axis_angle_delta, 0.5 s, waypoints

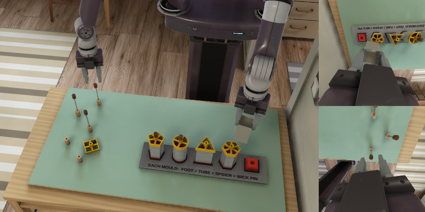R 336 -467 1016, 12 3 -99, 26 -97 1, 39. L 531 105 1091, 12 -2 -99, -22 -97 -1, 44. Base. Camera 1284 -67 2018, -64 -9 -76, -15 99 0

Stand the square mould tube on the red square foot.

right position: 0.0 0.0 0.0
left position: 1.9 7.9 -7.2; rotation: 0.04 0.00 1.00 12.0; gripper: 3.4
base: 0.0 0.0 0.0
